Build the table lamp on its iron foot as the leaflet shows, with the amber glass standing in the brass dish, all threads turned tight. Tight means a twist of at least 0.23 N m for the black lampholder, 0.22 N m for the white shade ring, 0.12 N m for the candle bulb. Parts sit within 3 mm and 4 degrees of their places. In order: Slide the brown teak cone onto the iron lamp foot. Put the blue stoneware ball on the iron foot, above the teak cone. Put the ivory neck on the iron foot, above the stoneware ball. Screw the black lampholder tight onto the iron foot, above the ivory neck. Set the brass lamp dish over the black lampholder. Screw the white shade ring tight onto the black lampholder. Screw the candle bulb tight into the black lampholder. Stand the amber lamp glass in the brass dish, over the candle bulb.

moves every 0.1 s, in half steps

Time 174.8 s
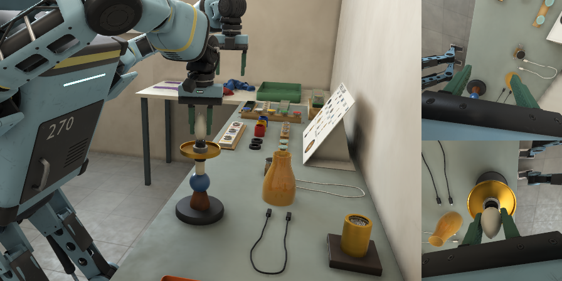C519 R498575470500600500400500508033e459495408 L520548547500600500598500482074e464517595

R500502498500498500510
R501502496500488500509
R500502498500448500500
R500502500500408500500e515524487
R500502500500388502500
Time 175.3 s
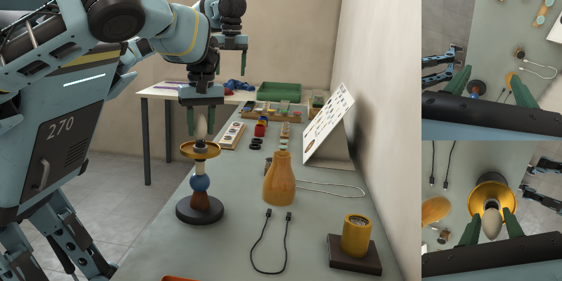C519 R498576469500600500408500462042e460498406 L520548547500600500598500482074e464517595

R500500500500384500500e516530483
R500500500500384500500
R500500502500384500500e513526488
R500500500500382500500
R500500500500384500500e510524490
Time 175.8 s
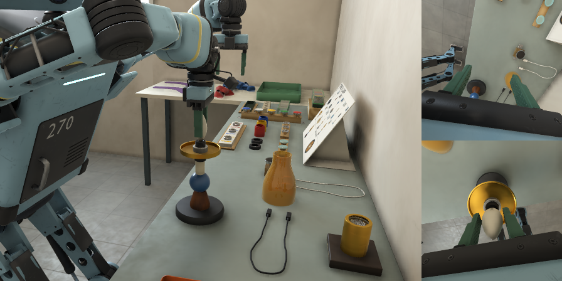C519 R498576469500600500491501400042e464506402 L520548547500600500598500482074e463517595

R500502500500382502500
R500498502500384502500e509524496
R500500500500384500500
R500500500500382500500e507522495
R500500500500382500500
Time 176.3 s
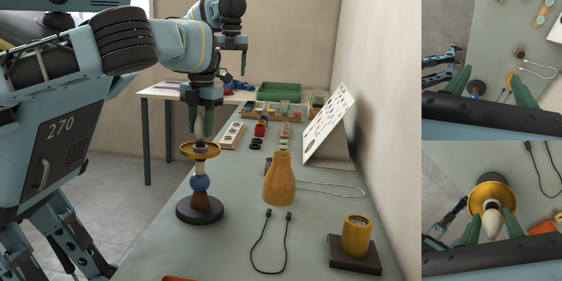C519 R498576469500600500584500446042e467513400 L520549547500600500598500482074e463517595

R500500500500384500500e505518495
R500498500500384500500
R500500500500384500500e505518497
R500502500500382500500
R500500500500382500500e504516499
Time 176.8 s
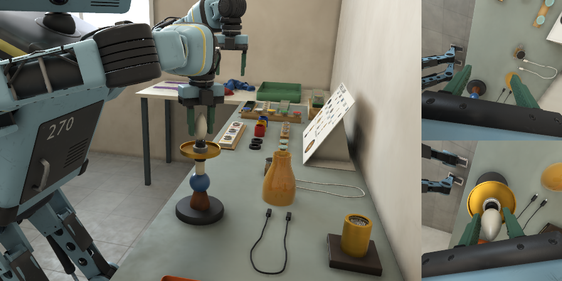C519 R498576469500600500588500548042e468518398 L520548547500600500598500482074e464518595

R500500500500384500500
R500500500500382500500e502512498
R500500500500382500500
R502498500500384500500e502510500
R500502500500382500500
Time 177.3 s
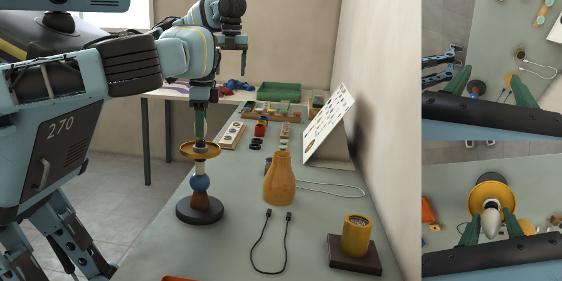C519 R498576469500600500498500600042e469522398 L520548547500600500598500482074e463517595

R500500502500384500500e502510500
R500500500500384500500
R500500500500390500500
R500500500500430500500
hold
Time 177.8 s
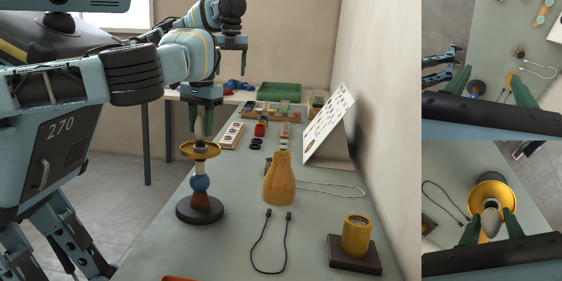C519 R498576470500600500424500565042e470525398 L520548547500600500598500482074e464517595

R500500500
hold
R500500500500500500486
R500500500500502500500e498490500
R500500500500512500500
R500500500500550500500
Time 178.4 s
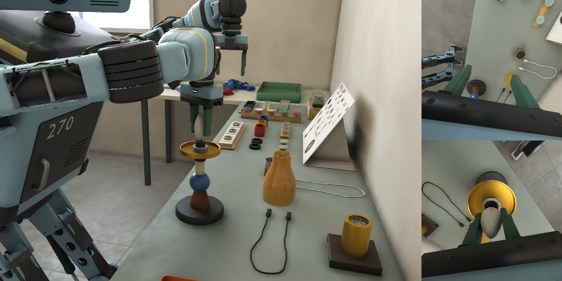C519 R498576469500600500429500571032e469524398 L520548547500600500598500482074e463517595

R500500500500592500500
R500500500500612500500e498490500
R500502500500618500500
R498502502500618500500e498486502
R498502502500616500500
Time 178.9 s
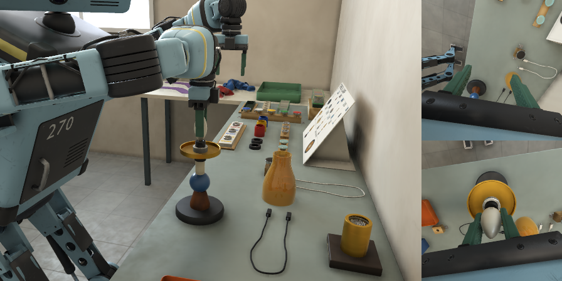C519 R498576469500600500525500597032e469522398 L520548547500600500598500482074e464517595

R498502502500616500500e497484504
R498502502500616500500
R497502504500616500500e495480503
R499502504500616500500
R499502504500616500500
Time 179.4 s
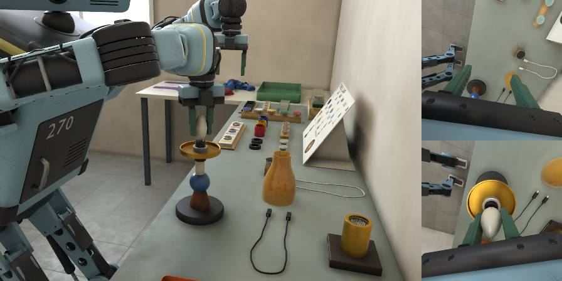C519 R498576469500600500597500524032e468518398 L520548547500600500598500482074e463517595

R499502504500616500500e497482505
R499502504500616500500
R499502504500618500500e494480507
R501502504500618500500
R501502504500618500500e493478507
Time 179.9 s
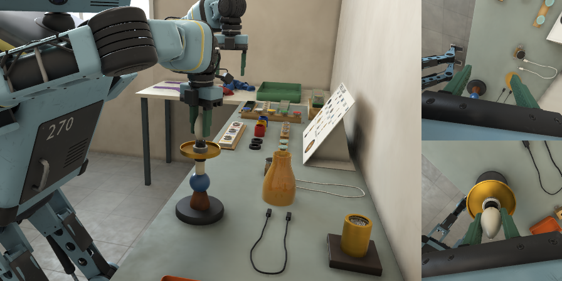C519 R498576469500600500574500433032e467513399 L520548547500600500598500482074e464518595

R501502504500616500500
R503502505500616500500e492476511
R504504503500616500500
R504504503498616498500e487470512
R504504503498618498500
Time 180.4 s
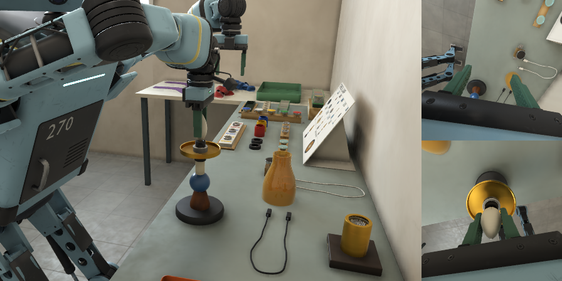C519 R498576469500600500466500406033e464506402 L519548547500600500598500482074e464517595

R504504501498616500500
R504504501500616500500e489474516
R504504499500616500500
R502504498498618500500e483468521
R502504498498610500500
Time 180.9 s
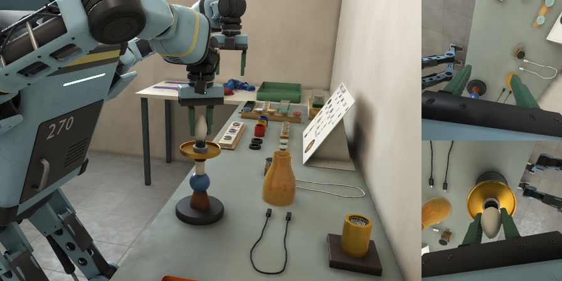C519 R498576470500600501401500485032e461499405 L520548547500600500598500482074e463517595

R502504498498568500500
R502504498498526500500
hold
hold
R500500500500500500500
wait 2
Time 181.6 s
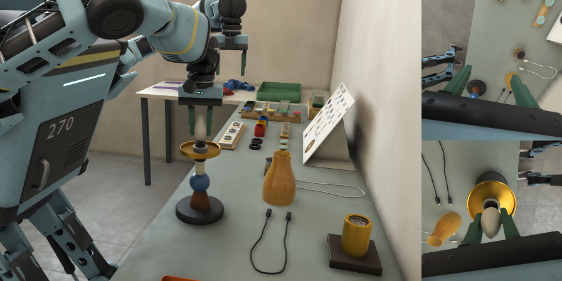C519 R498576470500600500400500506032e460497407 L520548547500600500598500482074e464517595

hold
R500502498500498500510
R500504498500488500500
R500504498500450500500
R500500500500410500500e513522486
R500500500500392500500
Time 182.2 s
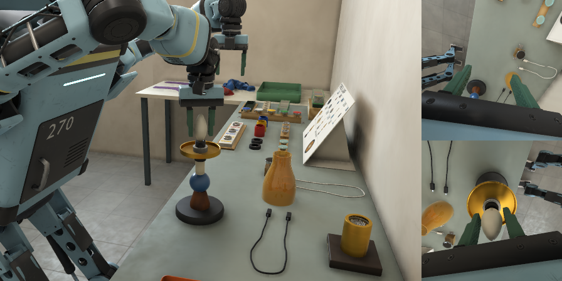C519 R498577470500600500404500471042e461499405 L520548547500600500598500482074e463517595

R500500500500388500500e513526486
R500500500500388500500
R500498502500388500500e513528488
R500500500500388500500
R500500500500388500500e510524492
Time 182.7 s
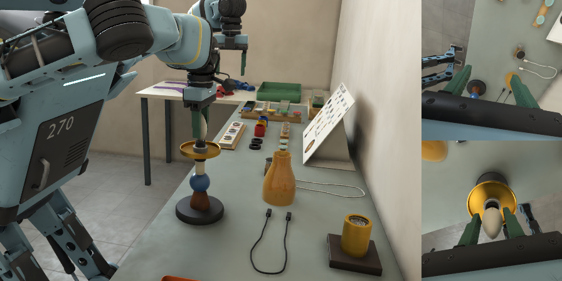C519 R498576470500600500476500403042e465507401 L520548547500600500598500482074e463517595

R500502500500386502500
R502500500500388500500e507522493
R500500500500388500500
R500500500500386500500e506516499
R500500500500386500500
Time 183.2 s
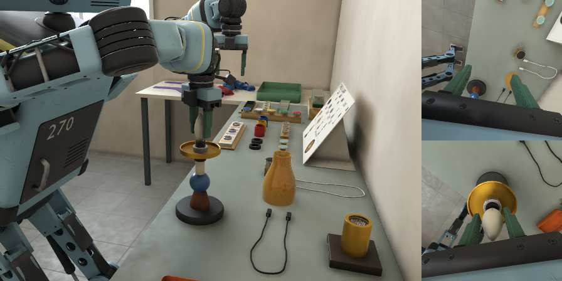C519 R498576470500600500572500431042e467513399 L520548547500600500598500482074e463517595

R500500500500396500500
R500502500500434500500
R500498500500474500500
R500500500
hold
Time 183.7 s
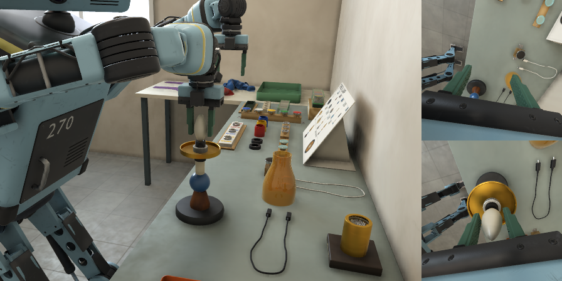C519 R498576469500600500597500474042e468516399 L520548547500600500598500482074e463517595

hold
hold
R500500500500502500485
R500500500500512500500
R500500500500550500500e497486504
R500500500500590500500
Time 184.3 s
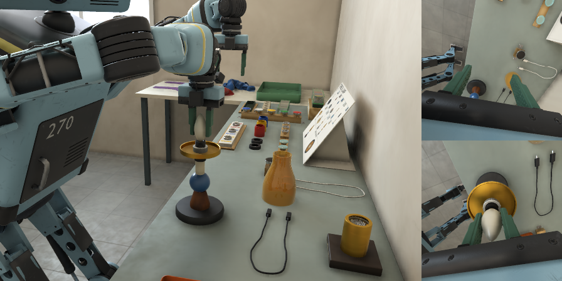C519 R498577469500600500591500459033e467515399 L520548547500600500598500482074e463517595

R498502500500610500500e494480507
R498502500500612500500
R498502502500612500500e493478507
R498502502500612500500
R498502502500614500500e493476513
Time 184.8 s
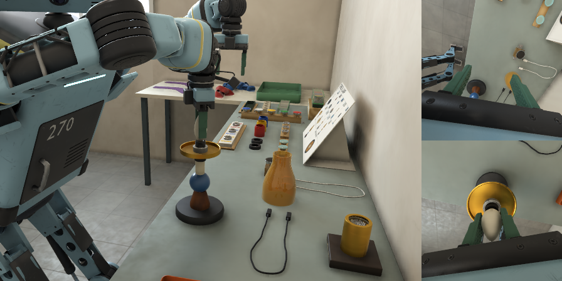C519 R498577469500600501511501401033e465509400 L520548547500600500598500482074e464518595

R498502502500608500500
R498502502500592500500e491476513
R497502504500570500500
R497502504500550500500
R497502504500534500500
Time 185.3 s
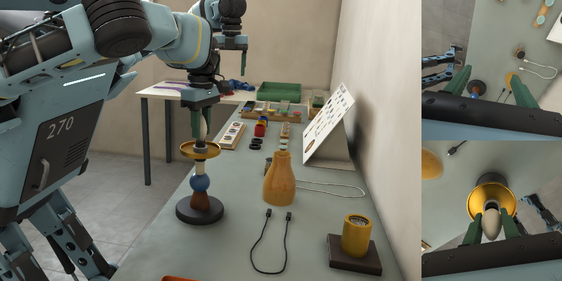C519 R498577469501600500440501420033e463504402 L520548547500600500598500482074e464517595

R497502504500518502500
hold
R497502504500502500500
hold
hold
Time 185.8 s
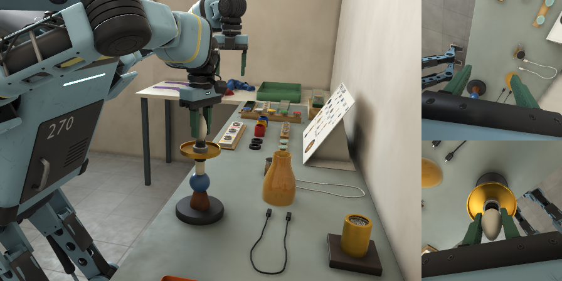C519 R498577469501600500434501425033e463504402 L520548547500600500598500482074e463517595

R500500500
hold
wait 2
R500500502500500500518 L500500500500500500506
hold
hold
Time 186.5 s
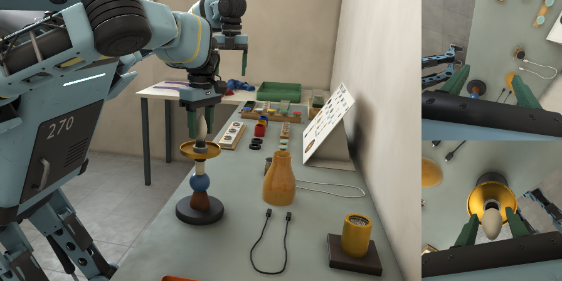C519 R498577469501600500434501425051e463504402 L520548547500600500598500482080e463517595

hold
R500498500 L500502498
R500472500 L514514480
R498440500 L531532459
R495416485500504500500 L544546442
R491408464500510502500e471452470 L550554433
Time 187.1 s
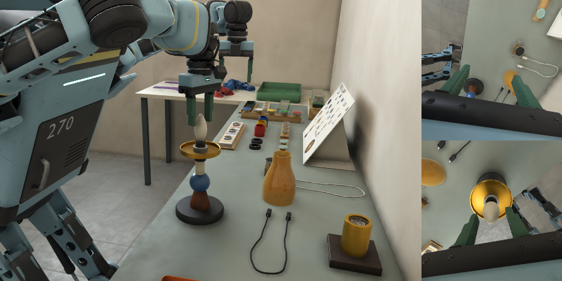C519 R498565468501600500433501426051e461499401 L525554540500600500598500482080e469516590

R482428427500516502500e466454436 L551556429
R473458392500522500500e459464400 L553556427
R469482371500524500500e454476385 L554556425
R468490367500524500500e448486383 L554556425
R467492369500526502500e441492388 L553556427
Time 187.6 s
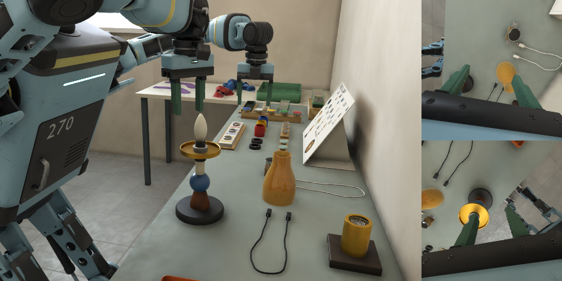C519 R491554441501600501420501440051e449491376 L539570520500600500598500482080e484515574

R467494371500526502500 L553558429
R469494371500524502500e438526392 L553556431
R467492369498524500500e432536394 L553554429
R469494369498526500500e430544402 L548548434
R469492371500526500500e426548412 L540542443
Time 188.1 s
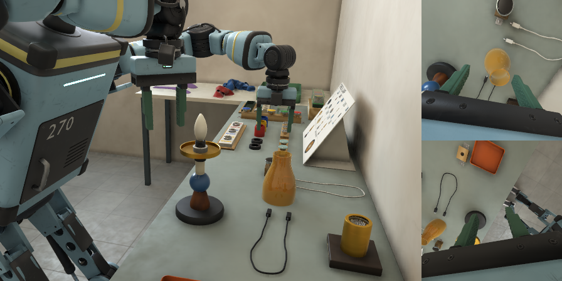C519 R481552405501600500408501460051e431497347 L553585501499600500598501482080e496521553

R469492371500524502500e419542425 L534532454
R469494371498524502500 L526530464
R469492369498524500500 L517518479
R469492369500524500500
R470494376500524500500e426538465 L502500500
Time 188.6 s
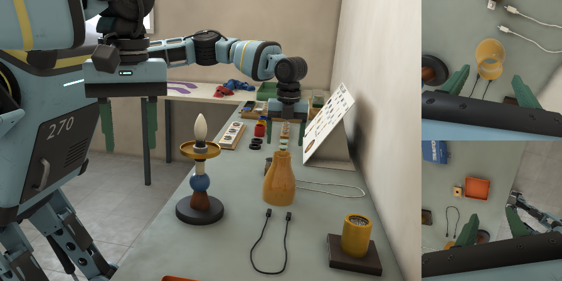C519 R472550371501600501402501482051e408509330 L559591493500600500598500482080e500525543

R472492384498522502500e436530475
R478492398498520502500e451528482
R483494413498516500500e462522488
R486494430498512500500
R488496440498508500500
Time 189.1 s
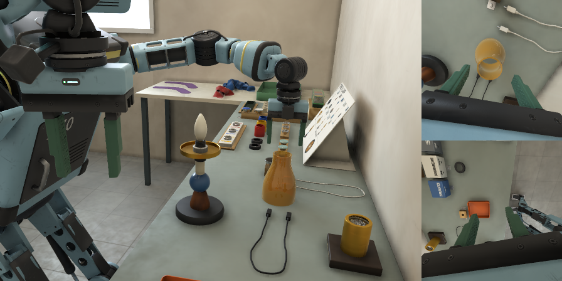C519 R466549345500600500400500499051e394517325 L559591493500600499598500482080e500525543

R493498464500504500500
R497500485
hold
hold
hold
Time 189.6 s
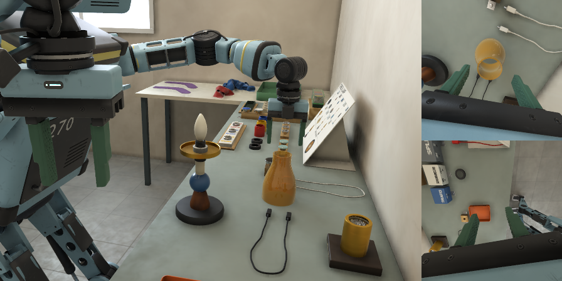C519 R464549340500600501400500501051e393518325 L559591493500600499598500482080e500525543

hold
L496524497
L495550495e506516493
L495560495
L497550495
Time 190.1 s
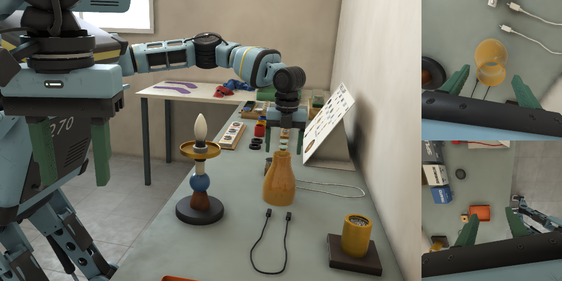C519 R465549340500600500400500501051e393518325 L558599492500600500598500482080e501528542

L496544497
L500532498
L500518500
L500506500502502500500
L500500500
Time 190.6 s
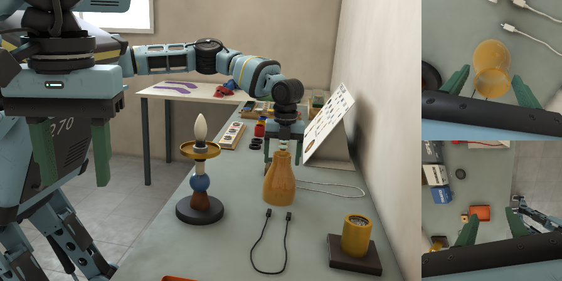C519 R465549340500600500400500501051e393518325 L557606492500600500598500482080e501532541

L500500500500500500500
L500500500500500500470
hold
hold
hold
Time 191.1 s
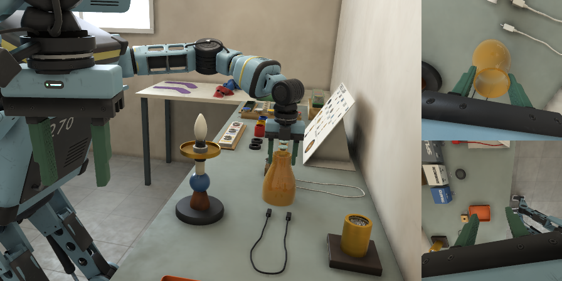C519 R465549340500600500400500501051e393518325 L558606492500600500598500481057e501532541

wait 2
L500494500500500500493
L500466500500502500500
L500432500498504500500
L500404500498508498500e492450509
L498392500500510500500e491448502
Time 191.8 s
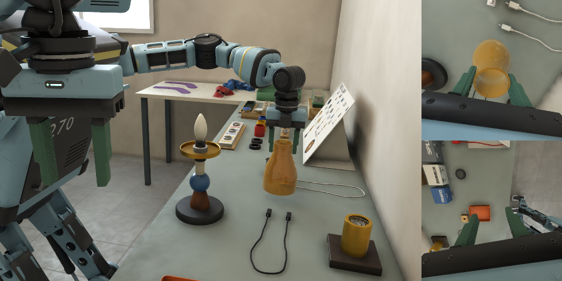C519 R465549340500600500400500501051e393518325 L558594492500600500598500478057e500526543

L498388500500512500500e493448496
L498392500500512500500e491452496
L500388500500512500500e487452491
L500392500500512500500e489456485
L500392500500512500500e490458480
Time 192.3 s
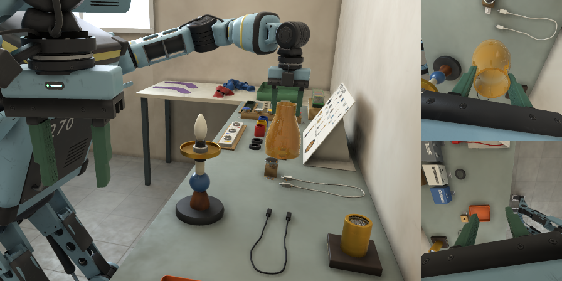C519 R465549340500600500400500501051e393518325 L557565492500600500595500467057e497513541

L500388500500512498500e489456475
L498392500500512500500e488458467
L498392500500512500500e488460459
L498392500500512500500e488464449
L495394497500512500500e484464438
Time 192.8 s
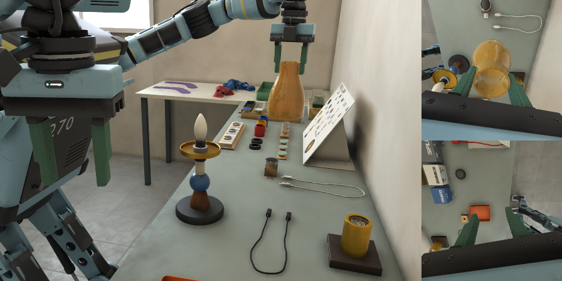C519 R465549340500600500400500501051e393518325 L557536492500600500590500457057e494502531

L483398493500512498500e481460443
L466404487500512498500e475458460
L443420478500512500500
L424438470500512500500
L413462468500512500500
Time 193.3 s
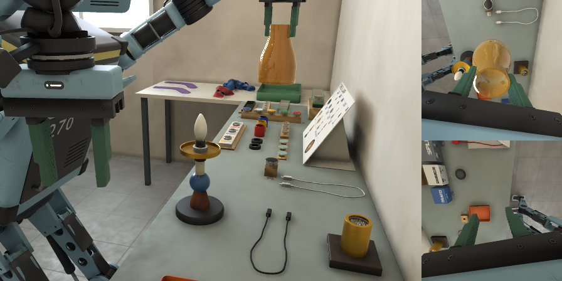C519 R465549340500600500400500501051e393518325 L546513487500600500585500447057e488491526

L403482464500512500500
L398494461500512500500e479480555
L400500461500512500500e480480541
L398502461500512502500e482484531
L400506459498512502500e485486524
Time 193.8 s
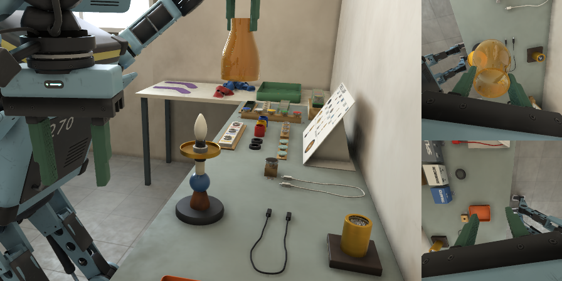C519 R465549340500600501400500501051e393518325 L519510478501600500578500437057e483486539

R500500500 L406520463500512502500e488492518
L413536466500512502500e495498515
L434552472500510502500e501508515
L455558481498508500500
L476558489500506500500
